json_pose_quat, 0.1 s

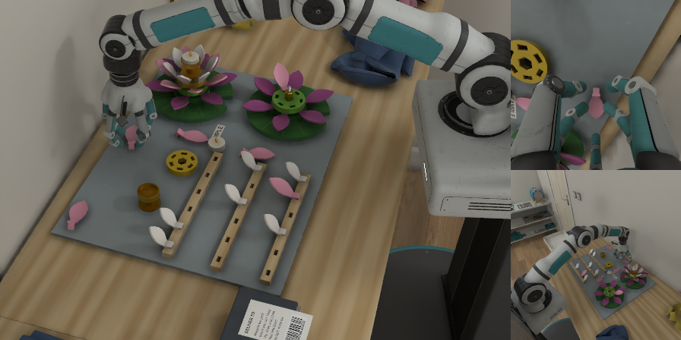R 771 -62 55, 0 0 -100, 64 -77 0, 78, tips 0 -37 146, 35 -11 146, 12 17 147, -49 68 147, -19 -6 147. Base. Camera 488 1230 1246, 0 -71 -71, -100 -3 3
{"arm": {"position": [0.771, -0.062, 0.055], "rotation": [0.000, -0.940, -0.342, -0.001], "gripper": 0.078, "thumb": [0.000, -0.037, 0.146], "index": [0.035, -0.011, 0.146], "middle": [0.012, 0.017, 0.147], "ring": [-0.049, 0.068, 0.147], "little": [-0.019, -0.006, 0.147]}, "base": [0.000, 0.000, 0.000]}

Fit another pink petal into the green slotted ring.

{"arm": {"position": [0.773, -0.061, 0.041], "rotation": [0.000, -0.941, -0.338, 0.000], "middle": [0.013, 0.017, 0.147], "ring": [-0.049, 0.067, 0.147]}}
